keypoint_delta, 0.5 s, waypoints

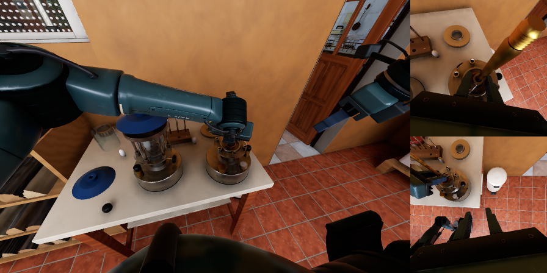R 302 198 283, -21 90 37, 88 1 48, 32. L 95 313 376, 19 78 60, 95 1 -31, 30. Base. Camera 488, 0 64 77, 100 0 0

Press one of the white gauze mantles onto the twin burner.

L473468449507502497483503501 B500500500
